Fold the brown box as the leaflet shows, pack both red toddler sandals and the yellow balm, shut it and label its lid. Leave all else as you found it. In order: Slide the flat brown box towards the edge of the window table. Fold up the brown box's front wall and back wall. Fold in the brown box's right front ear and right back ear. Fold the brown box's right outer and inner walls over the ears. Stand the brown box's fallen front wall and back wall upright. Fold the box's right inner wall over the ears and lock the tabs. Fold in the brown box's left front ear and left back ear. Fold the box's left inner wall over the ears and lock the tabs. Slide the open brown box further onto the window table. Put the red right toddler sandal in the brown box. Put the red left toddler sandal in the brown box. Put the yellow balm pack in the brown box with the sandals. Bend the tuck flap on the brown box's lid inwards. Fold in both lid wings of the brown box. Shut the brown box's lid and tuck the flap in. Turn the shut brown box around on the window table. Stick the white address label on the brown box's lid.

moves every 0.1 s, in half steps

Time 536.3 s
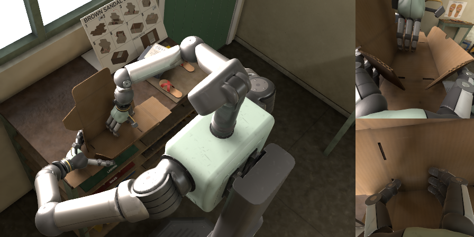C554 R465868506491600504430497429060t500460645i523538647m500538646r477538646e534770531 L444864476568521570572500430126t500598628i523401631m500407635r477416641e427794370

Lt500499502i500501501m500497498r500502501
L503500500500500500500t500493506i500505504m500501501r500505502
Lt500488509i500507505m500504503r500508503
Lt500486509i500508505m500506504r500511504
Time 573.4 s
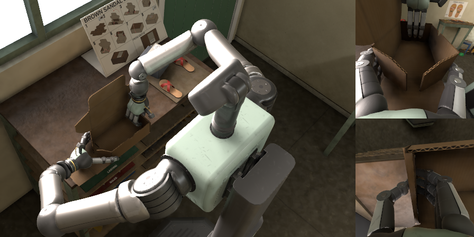C554 R483864513499600500431500428004t500488642i523510645m500510645r477510644e543756539 L448865477568520571572500431126t500583640i523418642m500418642r477419642e428796370

R506514500t500499500i500501500m500501500r500501500 Lt500499501m500501501r500501501
R507510499 Lt500498501r500501500
R507500499t500499500i500501500m500501500r500501500 Lt500495502i500503501m500502501r500502501
R506496497503500503500i500501500m500501500r500501500 Lt500493503i500503501m500503501
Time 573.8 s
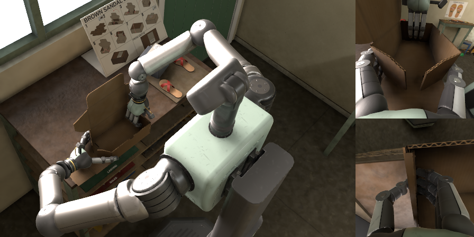C554 R483865513500600500431500428008t500486643i523511645m500511645r477511645e543757539 L448865477568520570572500431126t500582641i523418642m500419643r477421643e428796369

R501492499511500512500t500495500i500505500m500505500r500506500 L504498499t500495503m500502501
R497490500522500521500t500492501i500509501m500509501r500507501e511492506 Lt500495503i500503502m500502501r500502501
R497490500527502527500t500490501i500511500m500509501r500507501e510494505 Lt500495502m500503501r500503501
R497492500528500528500t500493502i500510501e507500505 Lt500494502i500505502m500505502r500504502
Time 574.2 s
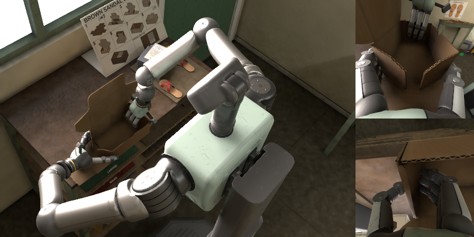C554 R482863513484597516430500428024t500478644i523521646m500520646r477518646e545755540 L448865477568520571572500431126t500579643i523419643m500420643r477421644e428796369

R496492501527500527500t500497501r500503501e500504500 Lt500497502i500504502m500503502r500503502
R496492501527500527500t500500501m500500501e497510500 Lt500499500m500502501
R496492501526500528500i500498501e496512496 Li500501500
R496494501526500528500i500496500e490516492 Lt500499500m500501500r500501500
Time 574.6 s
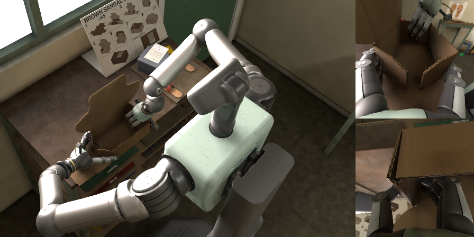C554 R480861514464587534430500428027t500477645i523525647m500521647r477520646e545757540 L448865477568520571572500431126t500580642i523421643m500421644r477422644e428796369

R496494501528500528500i500495500 Lt500500501i500499500
R497494500527500527500t500501500i500499499m500498500r500499500 Lt500501500
R500496500518500516500t500501500m500495500r500496500
R503498503m500495500
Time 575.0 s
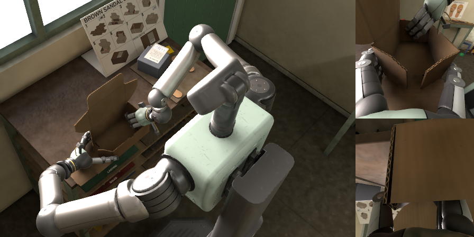C554 R479860515452575546430500429026t500476645i523523647m500519647r477519646e542762538 L448865477568520571572500431126t500582642i523418643m500421643r477422644e428796369

R504498504t500501500m500495500r500496500 Lm500500501r500500501
R507498505m500499500r500496500 Lr500499500
R508498503t500506499i500498500m500497499r500499500
R507498502t500513495i500494498m500493497r500496498 Lm500501500
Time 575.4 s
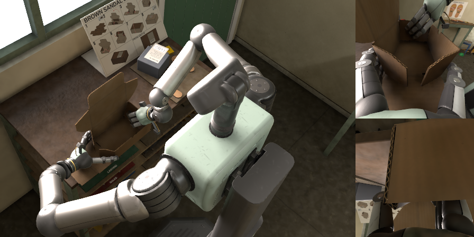C554 R480860516452574547430500429022t500478645i523523646m500518647r477515646e543761538 L448865477568520570572500431126t500582641i523419643m500420644r477421644e428796369

R504498502t500512496i500494499
Rt500511497i500494499m500492498r500496499
Rt500507498m500493498
Rt500506499i500497500m500493499r500497500
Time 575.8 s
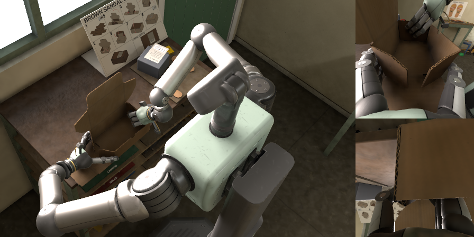C554 R480860516452574547430500429010t500485643i523517645m500512645r477512645e544761539 L448865477568520570572500431126t500583641i523418643m500420643r477421644e428796369

Rt500508497i500497499m500494498r500495498
Rt500510496i500496499m500494498r500494498
Rt500510496
Rt500511496i500496499m500494498r500493498
Rt500513495i500496499m500493498r500492497
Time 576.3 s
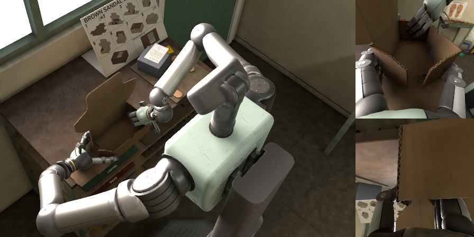C554 R480860516452574547430500429005t500487643i523514644m500509645r477510645e544761539 L448865477568520570572500431126t500583641i523418643m500420643r477421644e428796369

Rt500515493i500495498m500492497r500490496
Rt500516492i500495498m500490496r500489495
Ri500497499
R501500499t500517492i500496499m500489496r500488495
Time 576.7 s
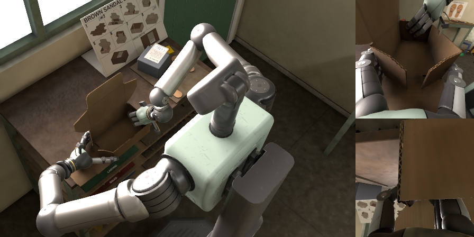C554 R480860516452574547430500428004t500488643i523510643m500509645r477510645e544761539 L448865477568520571572500431126t500583641i523418642m500420643r477420644e428796369

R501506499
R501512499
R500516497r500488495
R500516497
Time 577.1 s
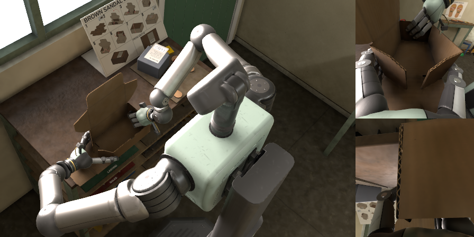C554 R480863516452574547430500428004t500487643i523509643m500509645r477509645e543762538 L448865477568520570572500431126t500583641i523418642m500420643r477420644e428796369

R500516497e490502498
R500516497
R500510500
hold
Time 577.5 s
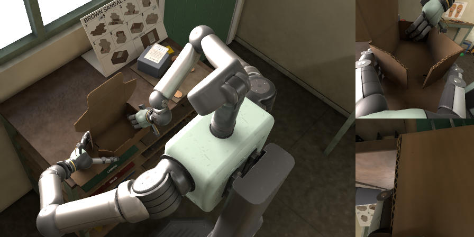C554 R480865515453575547430500429004t500487643i523509643m500508645r477508644e542763538 L448865476568520570572500431126t500584640i523418642m500420643r477420644e428796369

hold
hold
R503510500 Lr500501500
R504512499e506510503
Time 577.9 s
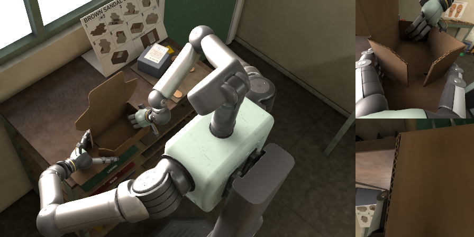C554 R479865516454576547429501429004t500486644i523509643m500508645r477508644e542763538 L448865477568520570572500430126t500584640i523418643m500420643r477420644e428796369

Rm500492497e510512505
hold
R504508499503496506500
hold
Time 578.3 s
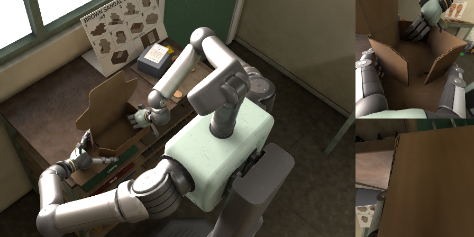C554 R479866516454576547429501430004t500486644i523508642m500508645r477508644e543765538 L448865477568520570572501430126t500584640i523419643m500420643r477420643e428796369

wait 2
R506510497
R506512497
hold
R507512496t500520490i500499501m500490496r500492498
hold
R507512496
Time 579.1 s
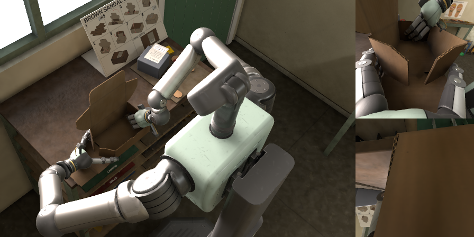C554 R479866516454575547429501430004t500486644i523507642m500508645r477508645e543766538 L448865477568521570572501430126t500584640i523419643m500421643r477420643e428796369

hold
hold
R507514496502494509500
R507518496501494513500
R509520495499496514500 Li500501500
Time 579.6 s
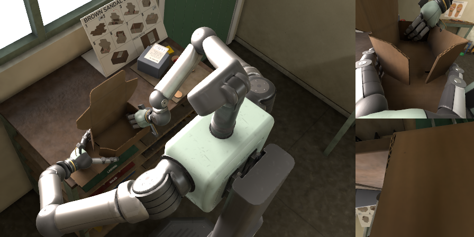C554 R479866516452574547428497431004t500485644i523505640m500507645r477507645e544765538 L448865476568521570572501430126t500585640i523419643m500421643r477420643e428796370

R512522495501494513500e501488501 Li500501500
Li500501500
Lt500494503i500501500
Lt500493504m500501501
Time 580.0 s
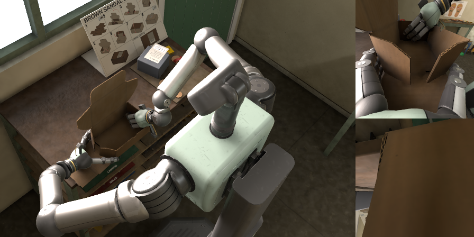C554 R478866517449572548427494432004t500484644i523504639m500506645r477507645e547766539 L448865477568521570572501430126t500586639i523421644m500421643r477420643e428796370

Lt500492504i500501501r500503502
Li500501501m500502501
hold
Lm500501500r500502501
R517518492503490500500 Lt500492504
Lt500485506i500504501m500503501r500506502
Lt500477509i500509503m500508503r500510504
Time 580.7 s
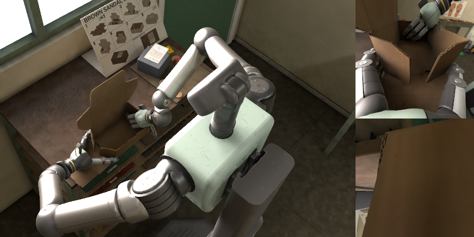C554 R478866517449572548427494432004t500484644i523504639m500506645r477507645e547767539 L448865476568521570572501430126t500584640i523422644m500423644r477420644e428796370

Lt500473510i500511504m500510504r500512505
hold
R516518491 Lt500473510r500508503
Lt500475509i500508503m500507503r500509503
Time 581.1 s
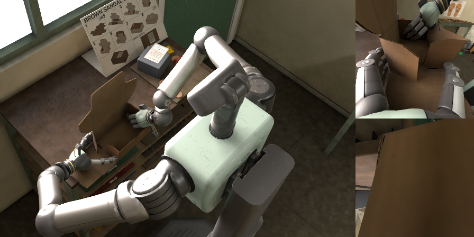C554 R479867517449572547429496430004t500484644i523502638m500506645r477509646e547765540 L447865476569521570571500430121t500570646i523431648m500431648r477431648e428795370

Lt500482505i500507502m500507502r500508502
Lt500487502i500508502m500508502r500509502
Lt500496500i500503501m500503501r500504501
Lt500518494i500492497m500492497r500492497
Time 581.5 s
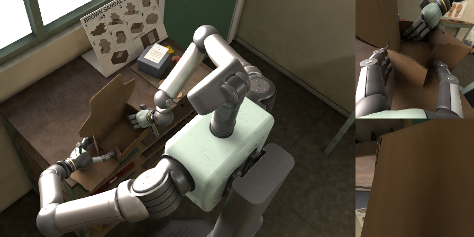C554 R479867517448572546430495429004t500485644i523503638m500506645r477510646e546764539 L448865477568520570572500430096t500552651i523439650m500439650r477439650e428796370

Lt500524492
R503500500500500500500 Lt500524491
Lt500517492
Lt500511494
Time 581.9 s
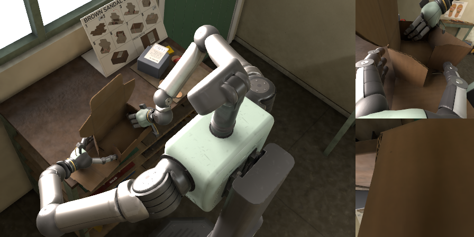C554 R479866517449573546430496429004t500485644i523505641m500507645r477511647e547764540 L448865477568520570572500430126t500576643i523430647m500430647r477430647e428796370

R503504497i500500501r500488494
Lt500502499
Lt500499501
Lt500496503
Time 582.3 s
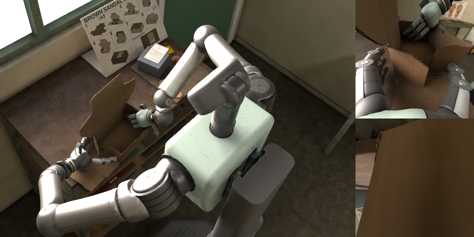C554 R479866517449572547430496429004t500485644i523504641m500507645r477510646e547764540 L448865477568520570572500430126t500582640i523429647m500429647r477430647e428796370

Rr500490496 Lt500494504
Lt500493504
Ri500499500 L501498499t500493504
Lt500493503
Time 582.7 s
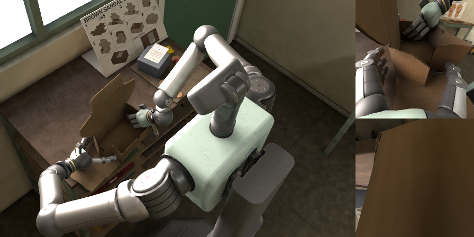C554 R479866517448572547430496429004t500485644i523504641m500507645r477510646e546764540 L448865477568520570572500430126t500576643i523429647m500429647r477430647e428796369

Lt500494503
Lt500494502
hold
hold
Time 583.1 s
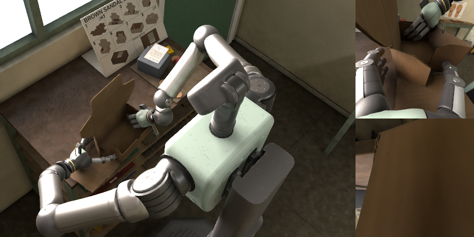C554 R479866517448572546430496429004t500485644i523504640m500507645r477511646e546764540 L448865477568520570572500430124t500571646i523429647m500429647r477430647e428796369

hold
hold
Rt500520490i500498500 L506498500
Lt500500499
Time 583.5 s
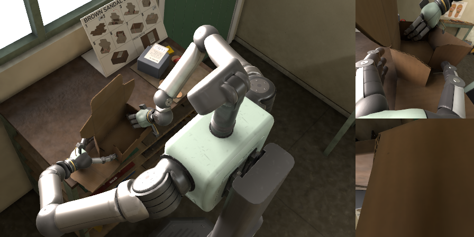C554 R479866517448572546430496429004t500485644i523504640m500507645r477511646e546764540 L448865477568520570572500430123t500570646i523429647m500429647r477430647e428796369

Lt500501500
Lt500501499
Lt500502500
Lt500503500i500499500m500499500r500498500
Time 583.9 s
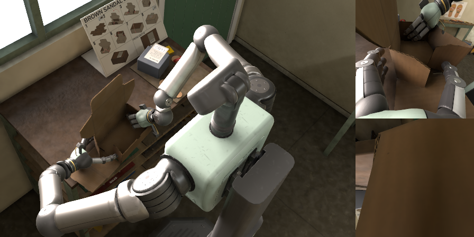C554 R479866517448572546430496429004t500485644i523504640m500507645r477511646e546764540 L448865477568520570572500430124t500571645i523429647m500429647r477430647e428796369

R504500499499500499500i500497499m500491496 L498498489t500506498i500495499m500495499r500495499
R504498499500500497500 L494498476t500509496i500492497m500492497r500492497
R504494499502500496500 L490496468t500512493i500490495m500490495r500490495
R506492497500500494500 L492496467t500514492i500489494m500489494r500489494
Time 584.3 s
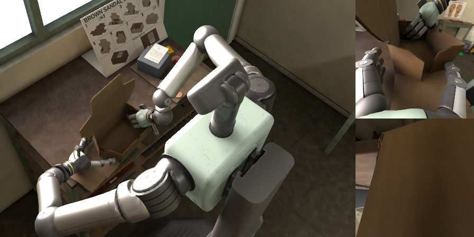C554 R479866517450573546430498428004t500486644i523505641m500507646r477511646e547765540 L447865472568521570572500431126t500579642i523423644m500423645r477423644e427795366

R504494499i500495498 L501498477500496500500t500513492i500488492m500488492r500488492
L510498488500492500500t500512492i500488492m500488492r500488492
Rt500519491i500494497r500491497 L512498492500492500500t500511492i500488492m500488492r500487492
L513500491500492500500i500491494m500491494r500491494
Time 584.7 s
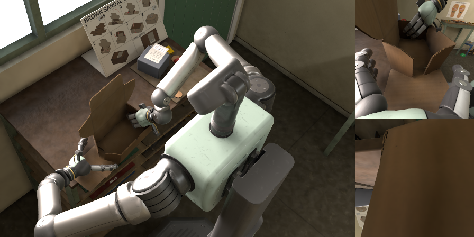C554 R479865517451574546430499428004t500486644i523505641m500508646r477511646e547765540 L447865469565521573575500434126t500592634i523409636m500409636r477409636e428795360

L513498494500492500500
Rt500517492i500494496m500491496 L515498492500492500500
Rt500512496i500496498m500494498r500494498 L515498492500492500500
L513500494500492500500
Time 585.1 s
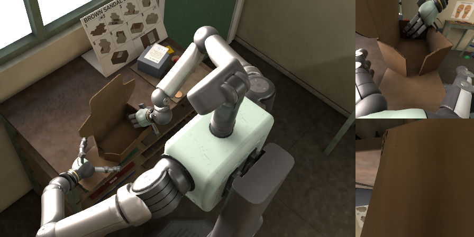C554 R479865517451574546430499429004t500486644i523505641m500508646r477511646e547765540 L450864467560521577579500439126t500597630i523404633m500404633r477404633e430795354

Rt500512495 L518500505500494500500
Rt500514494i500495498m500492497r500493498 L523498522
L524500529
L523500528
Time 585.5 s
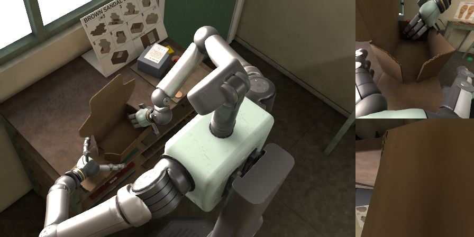C554 R479865517451574546430499429005t500486645i523505641m500508646r477511647e547765540 L454865471558520579580500441126t500597630i523404633m500404632r477404633e431797355

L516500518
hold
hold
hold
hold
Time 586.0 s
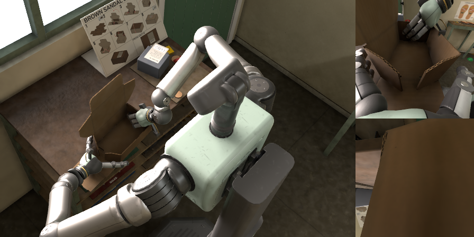C554 R479865517451574546430499429005t500486645i523505641m500508646r477511647e547765540 L456865473558521579580500441126t500597630i523404633m500404632r477404633e432798356

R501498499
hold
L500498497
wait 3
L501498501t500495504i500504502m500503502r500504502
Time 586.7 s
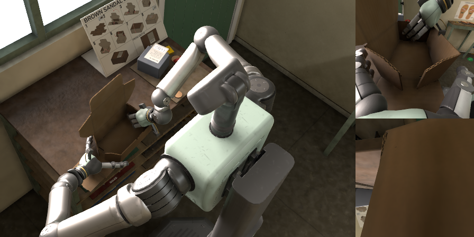C554 R479865517451574546430499429005t500486645i523505641m500508646r477511647e547765540 L455865473558521579580500441126t500597630i523404633m500404632r477405633e432798356

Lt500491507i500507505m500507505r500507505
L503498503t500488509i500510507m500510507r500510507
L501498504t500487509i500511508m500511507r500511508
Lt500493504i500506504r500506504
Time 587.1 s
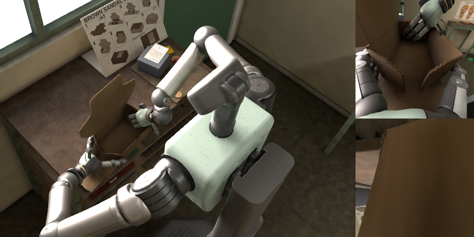C554 R479865517451574546430499429005t500486645i523505641m500508646r477511647e547765540 L455865474558521579581500441126t500586639i523414640m500414639r477415640e432799356

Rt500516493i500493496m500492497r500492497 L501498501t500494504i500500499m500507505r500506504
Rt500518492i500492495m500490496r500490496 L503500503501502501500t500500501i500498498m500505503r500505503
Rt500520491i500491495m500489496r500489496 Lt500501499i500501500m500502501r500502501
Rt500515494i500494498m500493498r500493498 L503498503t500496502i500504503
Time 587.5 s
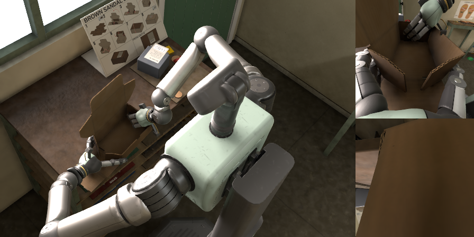C554 R479865517451574546430499429004t500485645i523504640m500507646r477510647e547765540 L455865474559521578580500440126t500586639i523414639m500417642r477419642e431799357

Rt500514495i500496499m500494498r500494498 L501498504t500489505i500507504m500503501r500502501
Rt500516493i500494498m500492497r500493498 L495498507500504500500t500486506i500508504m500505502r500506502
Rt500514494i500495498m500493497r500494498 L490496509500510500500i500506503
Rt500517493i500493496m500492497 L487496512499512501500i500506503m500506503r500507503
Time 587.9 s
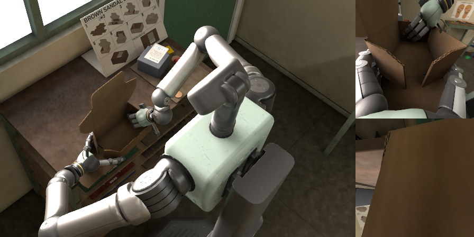C554 R480865517451574546430499429005t500485645i523505641m500507646r477509647e547765540 L453865475562521575577500436126t500581641i523417641m500418642r477420643e430798360

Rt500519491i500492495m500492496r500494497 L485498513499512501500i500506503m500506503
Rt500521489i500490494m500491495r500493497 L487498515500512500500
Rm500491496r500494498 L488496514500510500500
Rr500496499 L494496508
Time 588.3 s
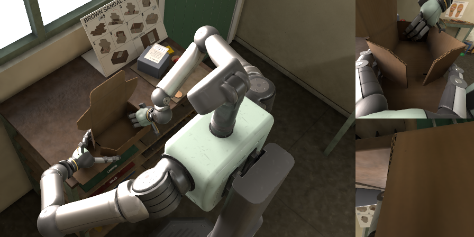C554 R480865517452574546430499429004t500484645i523505640m500506645r477507646e547765540 L450865478568521570572500430126t500582641i523419642m500420643r477422644e428797368

Rt500522489m500492497 Lt500490505i500503502m500503502r500504502
hold
L503498503
Lt500488505i500505502m500505502r500506502
hold
Rt500516493i500492496m500494498r500497499
Rt500506498i500497499m500498499r500499500 L503498503t500490505i500502502m500503502r500504502
Rt500499500i500501500m500501500r500501500 L503500503t500489505
